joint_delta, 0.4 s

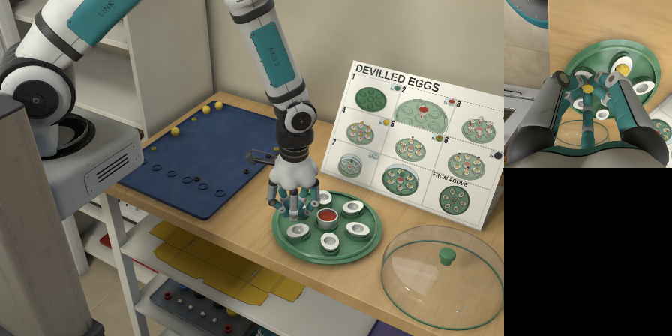R joints 40 44 116 0 20 1, 403 -289 78, 0 1 -100, 75 -66 -1, 19, tips 0 -17 146, 15 -5 146, 11 14 146, -11 14 146, -16 -5 146. Torso joints 863. Base. Camera -402 -757 867, 66 47 -58, 56 -83 -4

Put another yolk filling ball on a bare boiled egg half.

R514513480490504496485t500503499i497502499m497497498r503497498l504501499 B500500500
